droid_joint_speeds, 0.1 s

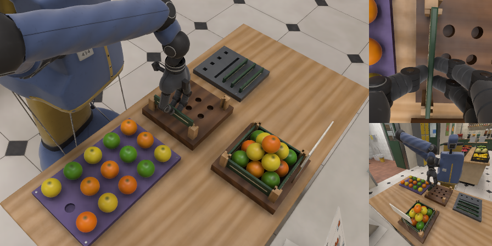R joints 140 33 -114 127 -66 34 104, 566 -99 95, 2 3 -100, 19 98 3, 3, tips 0 -13 176, 15 12 178, -15 12 178. Torso joints 390. Base. Camera 914 -778 945, -26 58 -77, 87 49 8

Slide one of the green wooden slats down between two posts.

[-0.09, 0.00, -0.04, 0.06, 0.05, -0.14, 0.04, 1.00, 0.000, 0.000, 0.000, 0.000, 0.000, 0.000, 0.000, 0.000, 0.000, -0.002, 0.000, 0.000, 0.00]
